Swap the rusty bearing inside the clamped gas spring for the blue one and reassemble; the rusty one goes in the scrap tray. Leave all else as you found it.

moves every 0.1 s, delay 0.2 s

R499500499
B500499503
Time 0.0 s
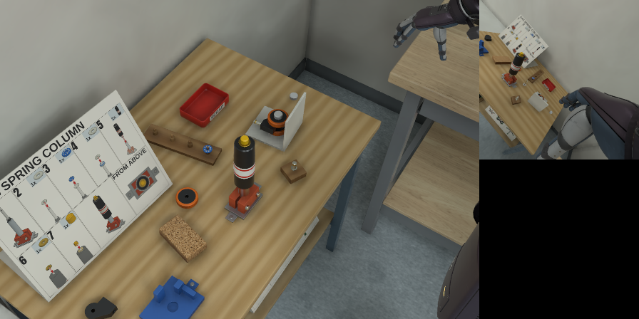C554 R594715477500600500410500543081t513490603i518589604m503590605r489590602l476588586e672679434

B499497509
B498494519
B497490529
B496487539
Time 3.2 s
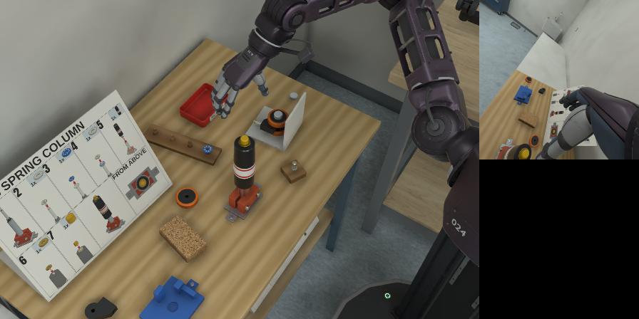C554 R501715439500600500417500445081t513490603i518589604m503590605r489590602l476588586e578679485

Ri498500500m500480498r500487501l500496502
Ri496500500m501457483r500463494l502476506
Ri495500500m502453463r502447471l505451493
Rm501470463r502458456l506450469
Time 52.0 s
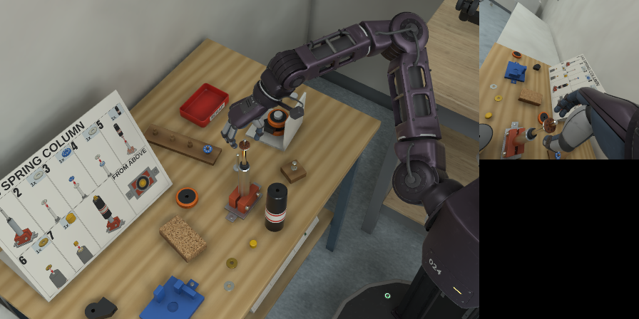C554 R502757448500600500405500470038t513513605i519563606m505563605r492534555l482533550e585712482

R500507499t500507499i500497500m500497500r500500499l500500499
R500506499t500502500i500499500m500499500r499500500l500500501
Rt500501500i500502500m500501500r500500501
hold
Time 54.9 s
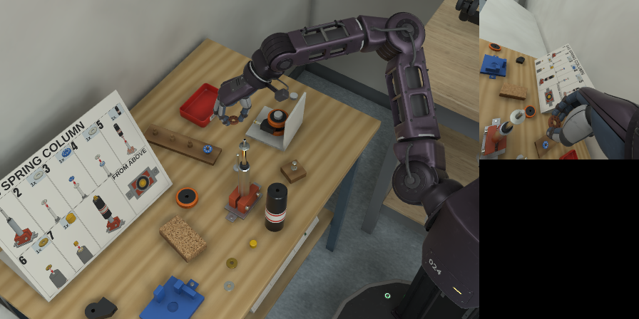C554 R495753461499600500401499483018t513523604i520554605m505554605r492535548l482534544e583712482

R476527552501518502500e480509501
R478529552501518502500
R480532551501518501500
R481534549501518502500
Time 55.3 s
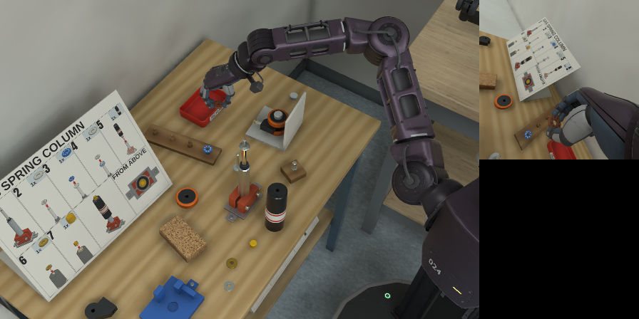C554 R486762481498600500400498506018t514523604i520554605m505554605r492536547l482535543e577716483

R482537548502518502500
R485539546502518502500
R487542545501518501500
R489544544501518501500
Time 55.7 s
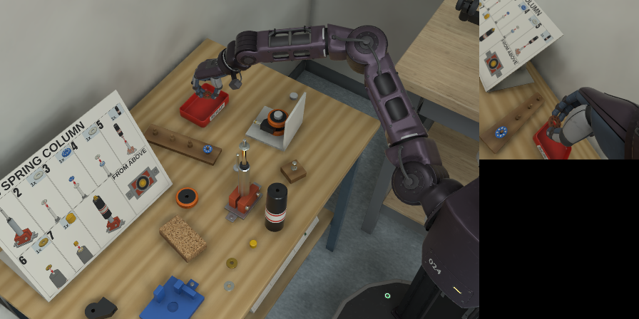C554 R478777503496600502405496531018t514523604i520554605m505554605r492536547l481535542e568722483

R490546542501517501500
R493544537501516502500
R495539530501514502500
R497532521501511501500
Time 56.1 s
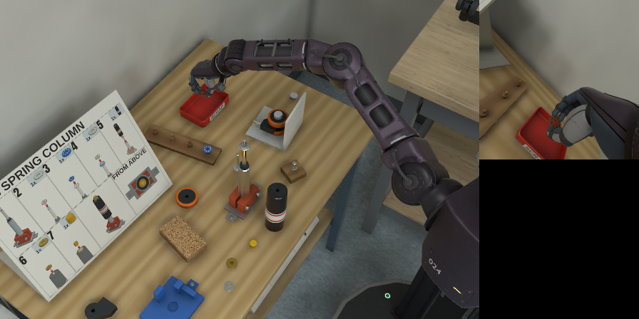C554 R473794520496600503415495552018t514523604i520554605m505554605r492536547l481535542e558733482

R498525511
R499517504
R500508500
R501502498501500500500
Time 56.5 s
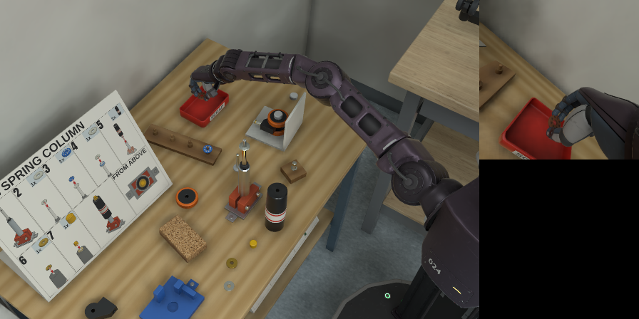C554 R472806527495600504421494562018t514523604i520554605m505554605r492536547l481535542e550745480

R501500498
hold
hold
hold
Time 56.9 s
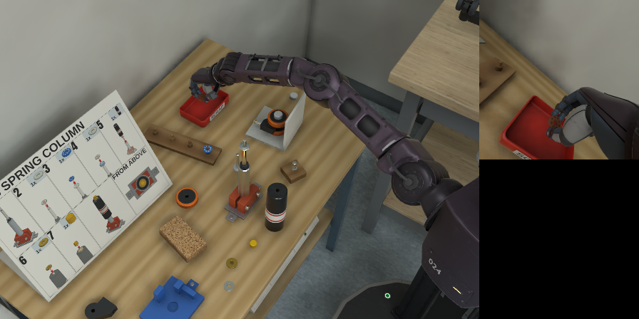C554 R472807527495600505421493562018t514523604i520554605m505554605r492536547l481535542e549746479

hold
R501498497
hold
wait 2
R501507498
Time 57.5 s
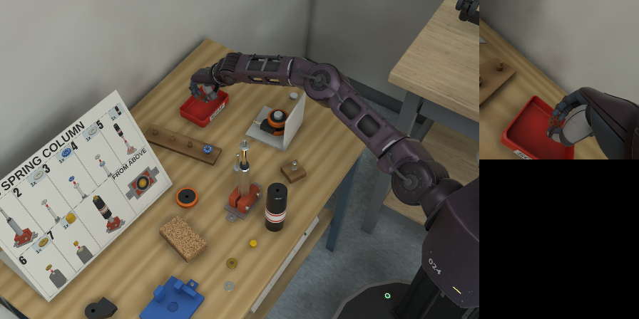C554 R472807527495600505421493561018t514523604i520554605m505554605r492536547l481535542e549746479

R501514498
R501518498
R500517499
R501516498
R501513498
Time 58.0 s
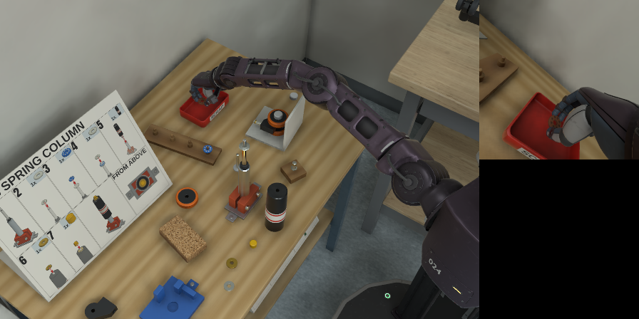C554 R472811527495600505421493561018t514523604i520554605m505554605r492536547l481535542e548748478

R501508498
hold
hold
hold
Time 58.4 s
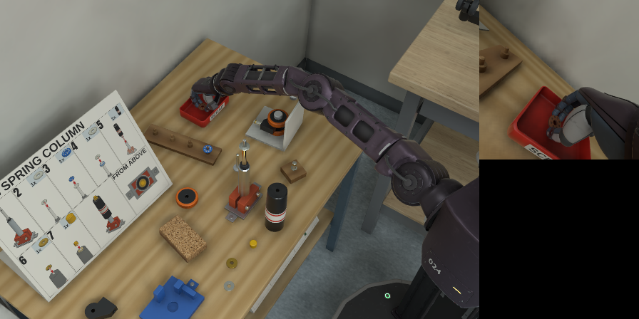C554 R472817527495600504421493562018t514523604i520554605m505554605r492536547l481535542e546751477

Rt500509498i499495499m500496499
Rt500503500i500498500m500499500
Rt500499500i500501500m500501500
Rt500497500i500503500m500503500
Rt500495500i500505500m500505500
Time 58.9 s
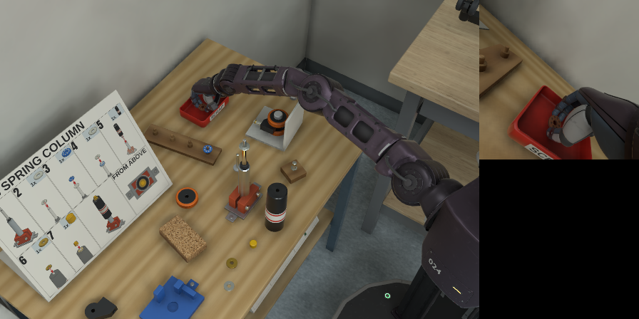C554 R472817527495600505421493561019t513523605i520554605m505554605r492536547l481535542e546752477

Rt500495500i500506500m500506500r500500503l500499503
Rt500497500r500499503l500499502
Rr500498506l500499504
Rr500499504l501498503
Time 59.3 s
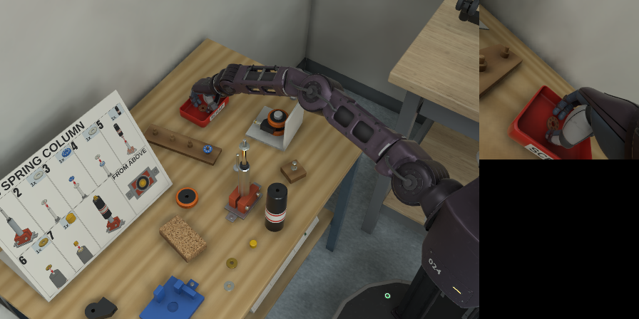C554 R472817527495600505421493561028t513518605i520559606m505559605r492536548l481535543e546752477

Rl501498503
R501497498r500500502l501499503
R501486498
R501474497t499501500r500500502
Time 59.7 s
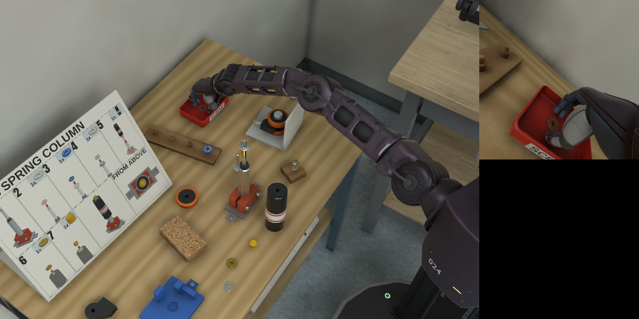C554 R472817527495600505421493561032t513517605i520561605m505561605r492534553l482533547e546751477

R501464494500499500500l500500501
R502461489500496500500r500500501
R503466481500490500500
R503473474499484499500
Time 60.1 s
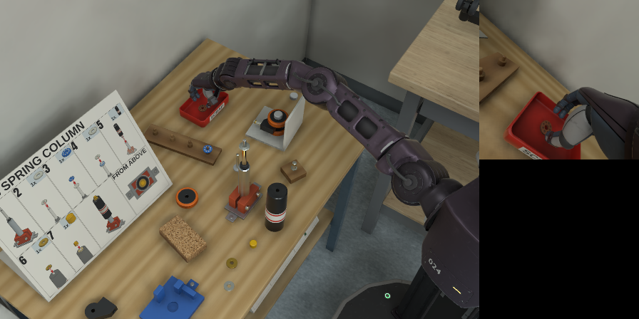C554 R472809527495600505421493561031t513518605i520561605m505561605r492534555l482533549e549746479

R504482468499480498500
R504489465499479498500
R504496463499479498500
R504500463499479499500
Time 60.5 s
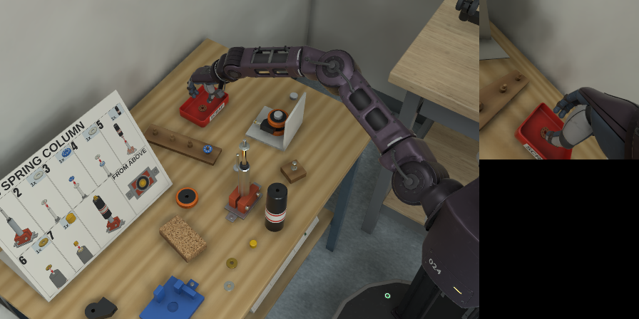C554 R473798519495600504412494546031t512518605i520561605m505561605r492534555l482533550e556737482

R504505463499479498500
R504508463499479498500
R504509462499480498500
R504509462499480498500
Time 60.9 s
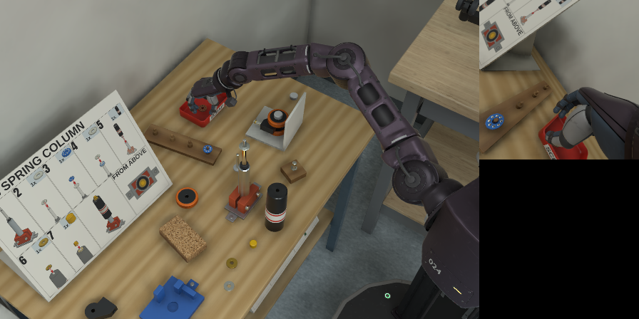C554 R474798507497600502403496524031t512518605i520561605m505561605r492534555l482533550e561735484

R504511465499481498500
R503513468499482499500
R502515478500488499500
R501514488
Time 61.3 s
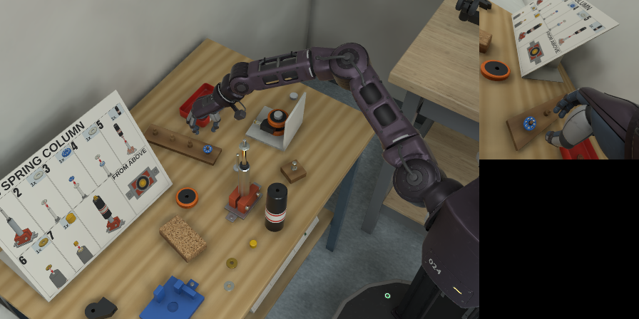C554 R476802491499600501400499494031t512518605i520561605m505561605r492534555l482533550e562737485

R501510495
hold
hold
hold
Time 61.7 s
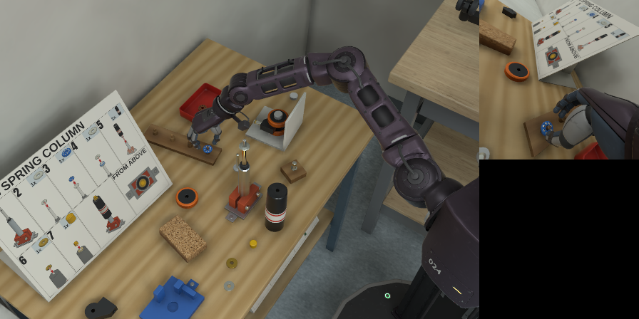C554 R477807486500600500401500483031t512518605i520561605m505561605r492534555l482533550e561739485

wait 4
R500499499
R500499500
hold
hold
hold
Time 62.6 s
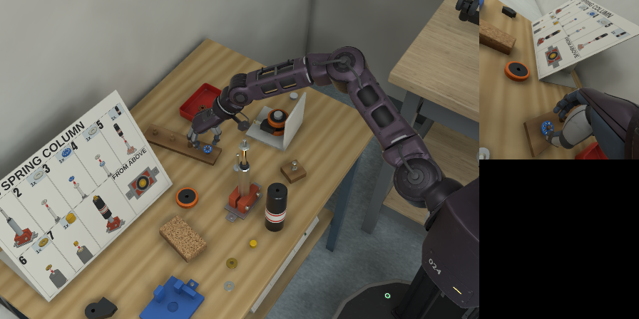C554 R477807486500600500401500484031t512518605i520561605m505561605r492534555l482533550e561739485

R501503500t500499500i500501500m500501500
R502507501
R501511501
R501511499
R500510499
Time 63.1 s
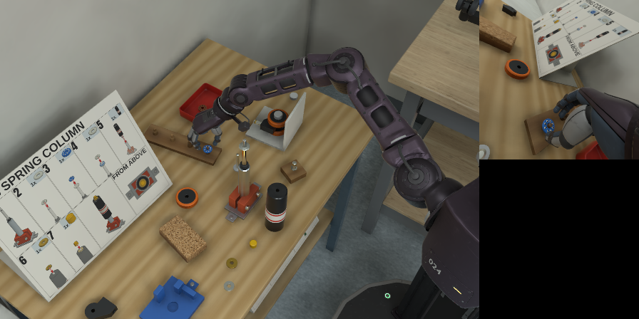C554 R477809487500600500401500484032t512517605i520562605m505562605r492534555l482533550e561739485

R500508498
R500506499
hold
R501500499
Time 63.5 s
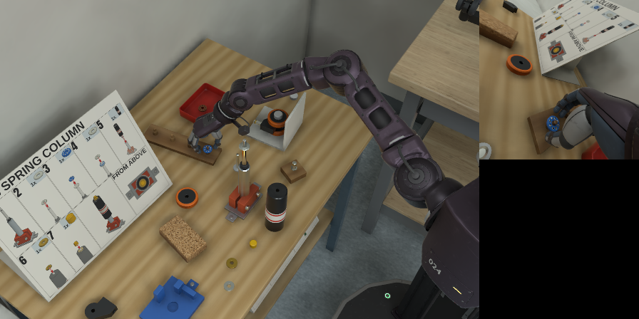C554 R477813486500600500401500484033t512517605i520562605m505562605r492534555l482533550e560741485

hold
hold
R500499499
hold
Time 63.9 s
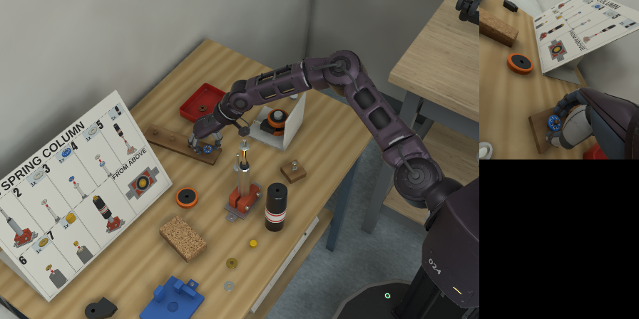C554 R477813487500600500401500484033t512517605i520562605m505562605r492534555l482533550e560741484

Rt500506500i500494500m500495500
hold
Rt500506500i500494500m500494500
Rt500505500i500494500m500494500
Rt500500499i500494500m500494500
Rt500499500i499499500m500494500
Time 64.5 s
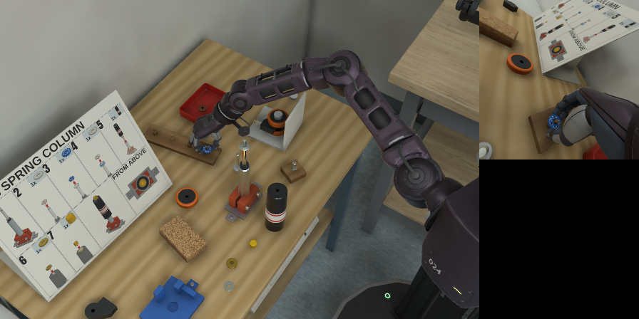C554 R477813487500600500401500484022t512522605i520557606m505557606r492534555l482533550e560741484

Rt501508498i499497499m500498499
Rt502516496i499496498m500498498r500500498l500500498
Rt502520494i499493498m500496497l501500498
Rt502517495i499492497m499494497r500500497
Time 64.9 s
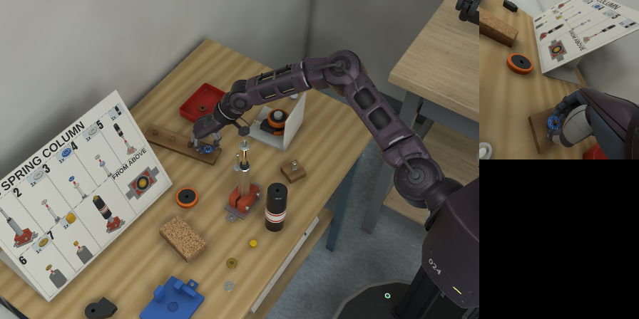C554 R477813487500600500401500484019t512522605i520554606m505553606r492534555l482533550e560741484

R500494499t501515496i499491497m499493497l501500498
R500485499i498490497r500500498
R501475497r500500498l500500498
R503470495
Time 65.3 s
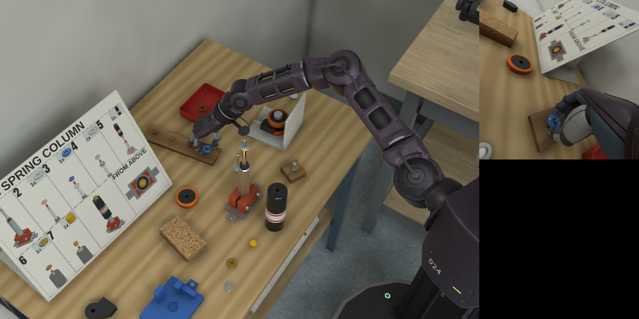C554 R477812487500600500401500484017t512525604i521555605m505554605r492534553l483533547e560741485

R507465490500499500500t503515496r500500498l500500498
R511460483499498500500
R515453476499497500500m500495498r500500498l500501498
R518450472500497500500e521472500
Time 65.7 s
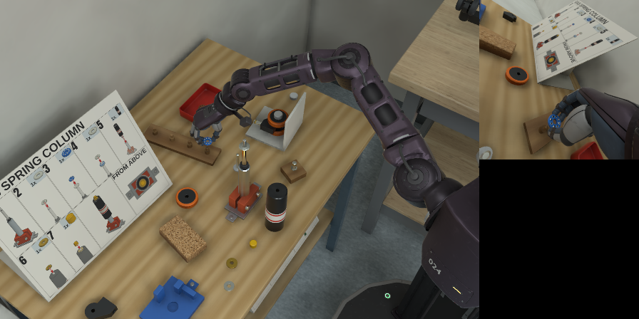C554 R478801485500600500401500483017t512524604i520555605m505553605r492534550l482533545e563737485

R518448471500496500500e521471498
R518449470500496500500t501515495r500501499l500501499e520474497
R518449470
R519449470499497500500
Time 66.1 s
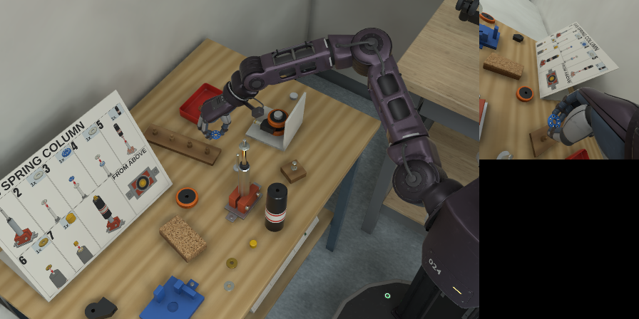C554 R485782475500600500402500479017t512524605i520555605m505553605r492534549l482534544e571726486

R518449471499497500500r499501499l500501500
R518449471499496500500
R518453472500497499500
R518460471500497499500
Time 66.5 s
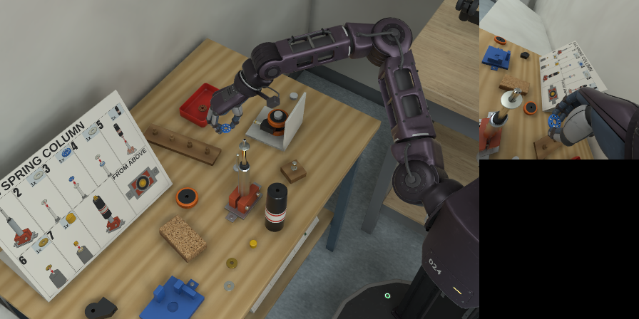C554 R492763464499600500403499475017t511525604i520555605m505553605r492535548l482535543e579718484

R517473472500497500500
R517487472499497500500e510489495
R514500477
R509508484
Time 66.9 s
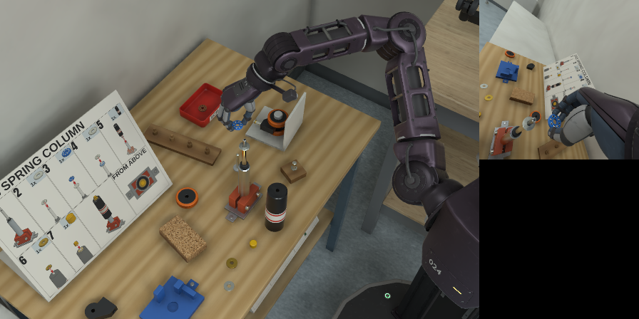C554 R499749453499600500404500471017t511525604i520555605m505553605r491535548l482535543e583712482

R504510491
hold
hold
hold
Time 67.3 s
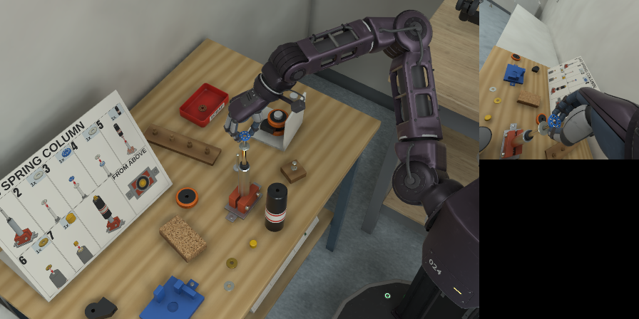C554 R502751448500600500405500470017t511525604i520555605m505553605r491535548l482535543e586709481

hold
R500500499
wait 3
R500504500
R500508501
R499509501
R499507500
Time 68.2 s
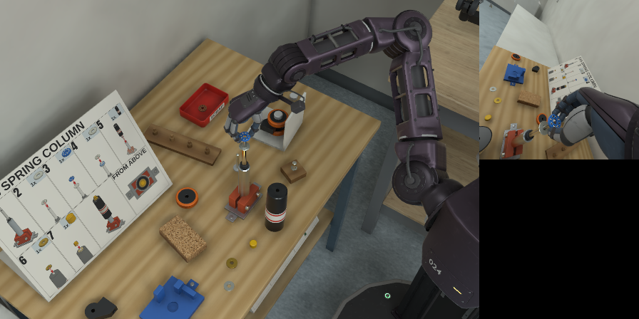C554 R502752448500600499405500470017t511525604i520555605m505553605r491535548l482535543e586710481

R500508499
R501509498
R500512499
R500512499
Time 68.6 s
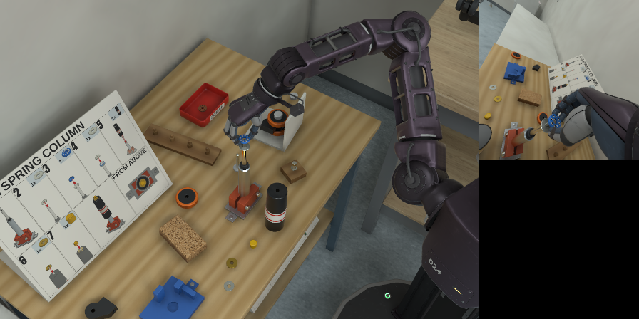C554 R502755449500600499405500470017t511525604i520555605m505553605r491535548l482535543e586710481

R500508499
hold
hold
R500500499
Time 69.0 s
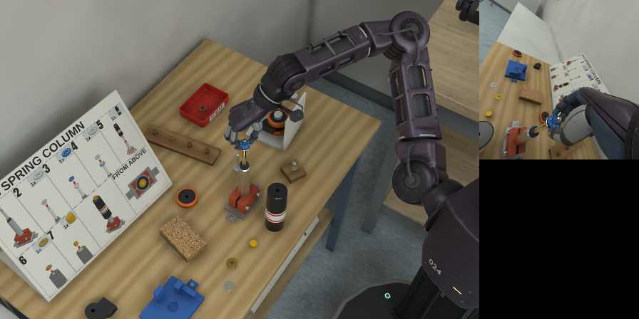C554 R502760449500600500405500470017t511525604i520555606m505553605r491535548l482535543e586711482

hold
hold
Rt502511497i499492498m500496499r500501499
Rt501504499i500497499m500499499r500500499
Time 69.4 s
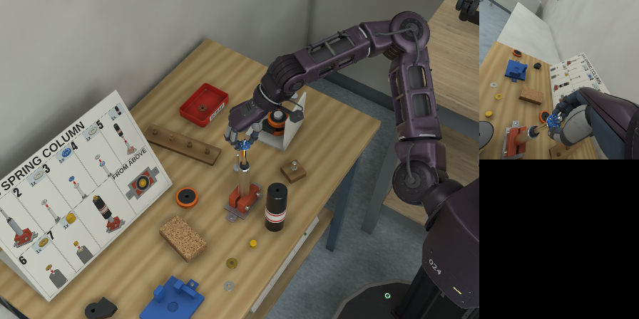C554 R502760449500600500405500470017t511525604i520555606m505553605r491535548l482535543e585711482

Rt500499500i500501500m500501500r500499500
Rt500497500i500503500m500503500r500499500
Rt500495500i499505500m500505500
Rt500493500i499506500m500507500r500500502l500498502
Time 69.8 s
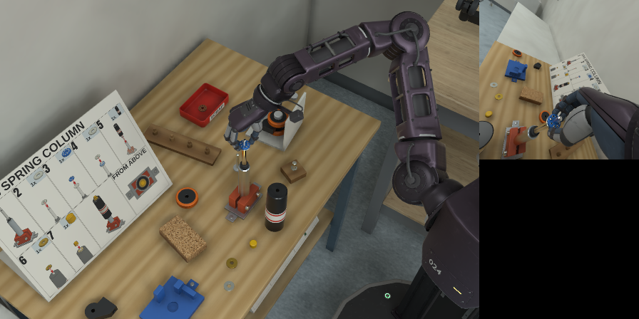C554 R502760449500600499405500470018t512524604i520556606m505554605r491536547l482535543e585711482

Rt501495500i500504500m500505500r500499505l500499502
Ri500501500m501503500l500498505
R500498498t501500500l500500503
R500488498r500500502
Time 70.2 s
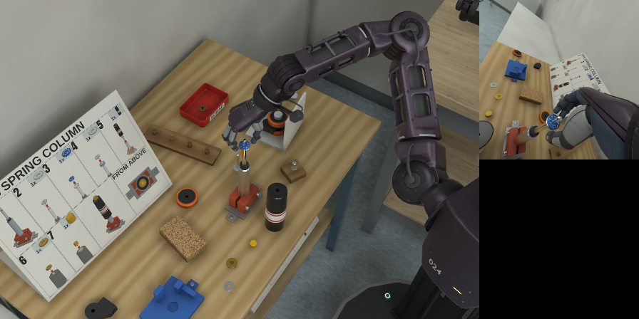C554 R502760449500600500405500470032t512517604i520562606m505561605r491534549l482534544e585711482

R500477498r500500502l501500501
R500471495l501500501
R499472489r500500502l500500501
R496483476l500500501
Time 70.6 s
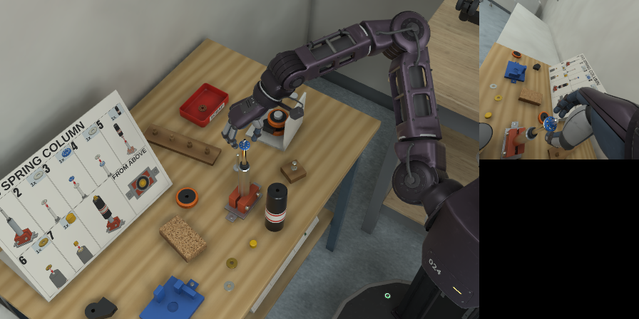C554 R502757449500600499405500470032t513517604i520562606m506562605r491534553l481534547e586711482

R494496463l500500501e484484488
R493516455r500500501e479483485
R493530454
R493541455
